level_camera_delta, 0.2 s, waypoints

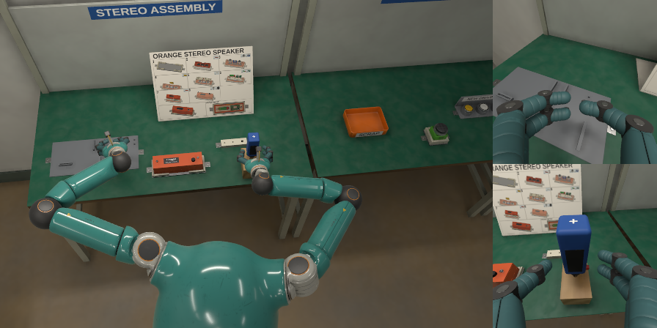R 101 1413 903, -8 50 86, 99 -2 10, 65, tips 0 -42 145, 12 41 146, -12 41 147. L -449 1463 962, -37 58 73, 89 -1 45, 10, tips 0 14 129, 12 -13 131, -12 -13 130. Base. Camera 1591, 4 86 51, 100 -5 0

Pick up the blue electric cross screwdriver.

R496514528500499501501t500500500i500500500m500500500 L501500500499499500499t500499500i500500500m500500500 B500500500
